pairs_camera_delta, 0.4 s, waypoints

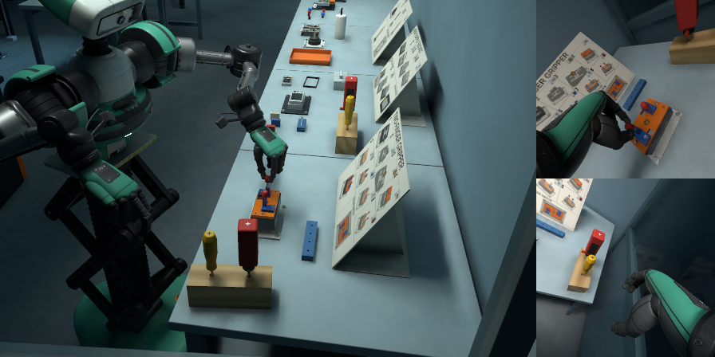R -275 85 970, -1 83 55, 90 24 -35, 65, tips 15 6 124, 23 87 126, 6 87 125, -10 40 66, -21 39 59. L 0 -4 1355, -1 85 53, -77 -34 54, 3, tips 15 -32 124, 16 -56 126, 6 -44 68, -9 -40 60, -20 -39 54. Base. Camera 883, 0 -83 -55

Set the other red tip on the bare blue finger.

R: position x=+0 y=+0 z=-1 rotation rx=-0.4 ry=-0.1 rz=+0.0 thumb thumb_x=-1 thumb_y=-1 thumb_z=+0 middle middle_x=+0 middle_y=+1 middle_z=+0 ring ring_x=+0 ring_y=+0 ring_z=-1 little little_x=+0 little_y=+0 little_z=+0 | L: position x=+1 y=+4 z=+4 grip=-3 thumb thumb_x=+1 thumb_y=-8 thumb_z=-2 index index_x=+1 index_y=+8 index_z=-3 middle middle_x=+0 middle_y=+0 middle_z=+0 ring ring_x=+0 ring_y=+0 ring_z=+0 little little_x=+1 little_y=+0 little_z=+0 | base forward=+0 left=+0 turn_left=+0.1
